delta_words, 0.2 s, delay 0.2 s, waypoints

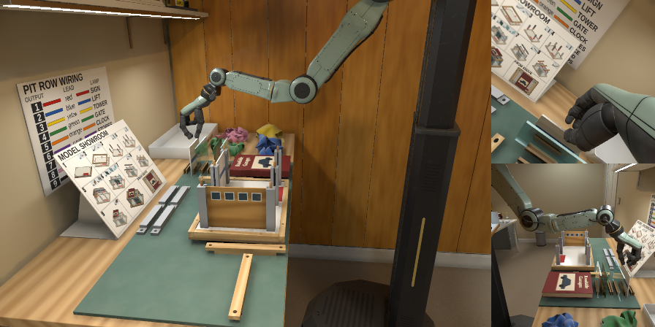R -230 409 1430, 0 100 -1, -99 0 12, 9, tips 20 42 149, 30 70 150, 8 70 150, -13 49 80. Base. Camera 581, -1 36 93, 100 3 0

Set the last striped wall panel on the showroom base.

R left 2 down 8 away 4 tipaway 1 open 1t500500500i500500500m500500500r500500500 B500500500
